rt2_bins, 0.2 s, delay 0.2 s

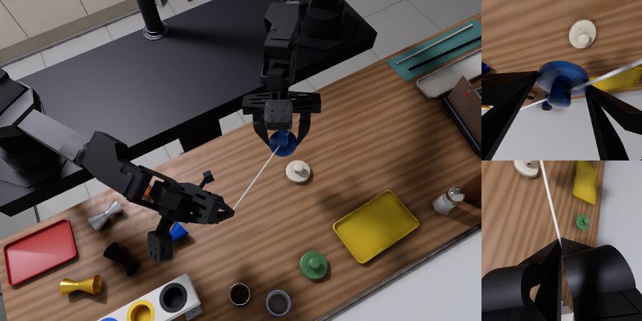R 548 -85 154, 30 58 -76, 74 37 57, 1. L 462 87 160, 37 -15 -92, 53 85 7, 59. Camera 792 -131 826, -44 16 -88, 46 89 -7

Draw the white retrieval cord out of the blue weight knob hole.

0 139 103 129 130 129 129 255 128 128 128 128 128 128 43
